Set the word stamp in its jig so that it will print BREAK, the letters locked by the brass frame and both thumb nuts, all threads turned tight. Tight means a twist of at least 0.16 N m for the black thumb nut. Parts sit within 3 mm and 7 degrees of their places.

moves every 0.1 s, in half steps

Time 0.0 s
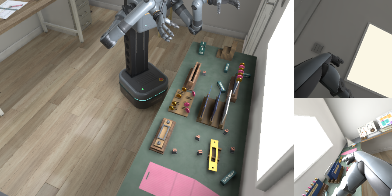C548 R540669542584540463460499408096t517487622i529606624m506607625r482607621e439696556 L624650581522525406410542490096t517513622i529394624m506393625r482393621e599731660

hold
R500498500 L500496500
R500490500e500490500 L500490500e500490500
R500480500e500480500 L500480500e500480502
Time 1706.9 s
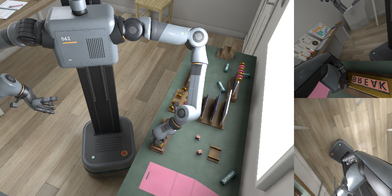C548 R391695416589540523457589513096t517487622i529606623m506607625r482607621e306652473 L519734397501600501595499531021t517472623i525436625m506433624r487460567e556636470

L502500500500538500500t500497500i500501500
L502502500500568500500t500496500
L503502497500594498500t499500500i500503499m500501500
L501500496500606498500t501489497i499509498m500507498r500500498
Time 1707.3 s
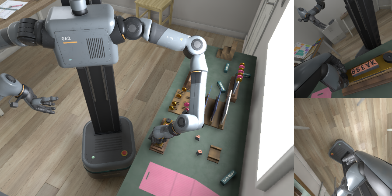C548 R391695416589540523456589513096t517487622i529606623m506607625r482607621e306652473 L520734397501600501597499475019t517470623i525437625m506432624r487460567e554641460

L499500496500610500500t502478492i499514496m500512496r500500497
L499500496502610500500t503469487i499517494m500515494
L499498496502610498500r500500497
L497498497500610498500t503470487i499516494m500514494r500500497
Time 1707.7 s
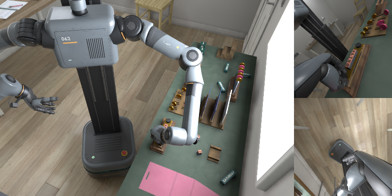C548 R391695416589540523456589513096t517487622i529606623m506607625r482607621e306652473 L521734396501600500546500411014t517468623i525440624m506435624r487460563e548645444

L495500497500610498500t504470487r500500497
L495500497500610498500r500500497
L494500499500610500500r500500497e483476463
L494500501500610500500
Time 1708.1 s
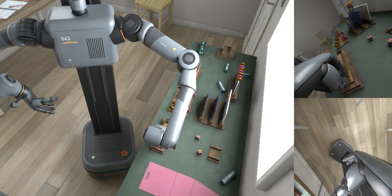C548 R391695416589540523457589514096t517487622i529606623m506607625r482607621e306652473 L520734395501600500465500406014t520468623i525439625m506436624r487460559e544642435

L495500503500610498500r500499498
L497504503500612500500t500470487i498519493
L497506505498612500500
L497506507498612500500t499473488r500499499
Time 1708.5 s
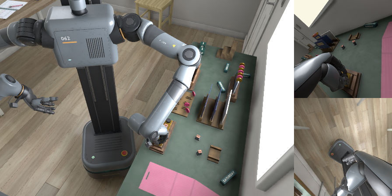C548 R391695416589540523457589514096t517487622i529606623m506607625r482607621e306652473 L519733394501600499407501463012t519466622i525439625m506435624r487459558e544635433

L496506509500612500500
L498508509502610500500
L500508510502606500500t500477491i499515494m500512495r500499499
L501508512500586500500t500482493i499512495m500510496r500499500
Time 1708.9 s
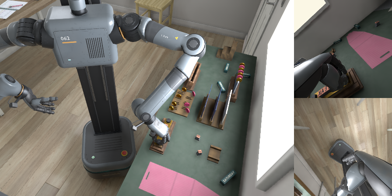C548 R390695416589540523457589513096t517487622i529606623m506607625r482607621e306652473 L518733395500600500409500541008t517463621i525442624m506436624r486458557e548627439

L503508512500562500500t500488496i499510496m500508497r500500501
L503512512502534500500t502489496i499507497r500501502
Lt502487496
hold
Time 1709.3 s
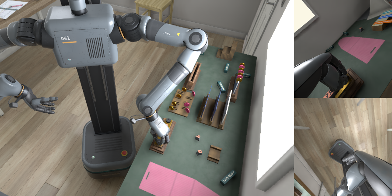C548 R391695416589540523457589513096t517487622i529606623m506607625r482607621e306652473 L518733395500600499420501560007t517464622i524443624m506436624r487458558e551623444

L504512509t502485495i499508497m500508497
hold
L504510509t501492497i500503499m500504498r500500502
L504508509502494502500t500505501i501492501m500497500r500501505
L504500509502476502500t500515502i501485501m500492501r500502507
L504492507502452500500t499517502i501485501m500490501r500500506
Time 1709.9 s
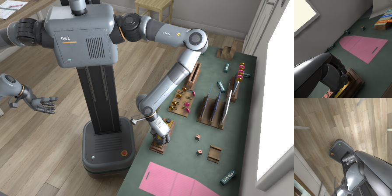C548 R391695416589540523457589513096t517487622i529606623m506607625r482607621e306652473 L518732396500600500416500554015t518467622i525436624m506434624r487460563e550624444

L500484502500422500500t499517501i501489500m500493501r500500504e483518463
L499482496500400500500t499506500i500496500e480522457
L497488495500392502500t500501500i500499500e479530464
L498496498500390502500t500498500i500501500e481534472
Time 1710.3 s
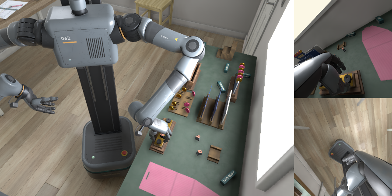C548 R391695416589540524457589513096t517487622i529606623m506607625r482607621e306652473 L519729395501600499401500487038t517481623i526426625m506427625r487460567e546629436

L502500500502392500500
L504500499500392500500m500501500
L504500501500390500500
L502502502500392502500
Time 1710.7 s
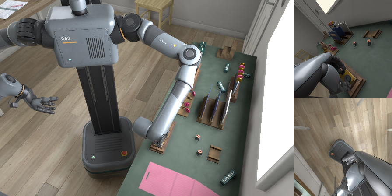C548 R391695416589540523457589513096t517487622i529606623m506607625r482607621e306652473 L520729395502600500444501417036t517479623i526427625m506427625r487460567e544636433

L502502502500392502500
L503500503500392500500
L505500503500392500500
L505500503498392500500
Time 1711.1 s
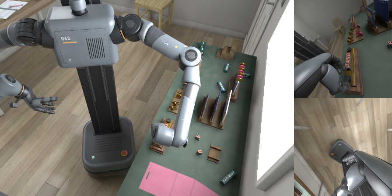C548 R391695416589540523457589514096t517487622i529606623m506607625r482607621e306652473 L520729396502600501523501403035t517479623i526427625m506428625r487460567e546641439

L501500504498392500500
L501500504498392502500
L500500502498392502500e529484571
L498500502500392500500
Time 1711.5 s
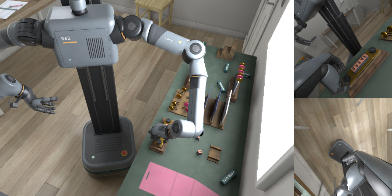C548 R391695416589540523457589513096t517487622i529606623m506607625r482607621e306652473 L520729396501600502588500452035t517479623i526427625m506428625r487460567e552640453

L498502502500392500500
L499506504498396500500
L497512505498416500500
L497518503498440500500
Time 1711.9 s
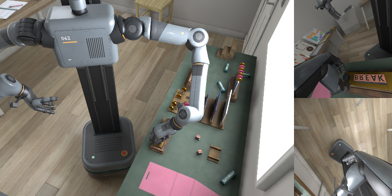C548 R391695416589540523457589513096t517487622i529606623m506607625r482607621e306652473 L519731397501600502597499526035t517479623i526427625m506428625r487460567e556634468

L498518500498468498500
L498514500498490498500
L498508500
L498504502
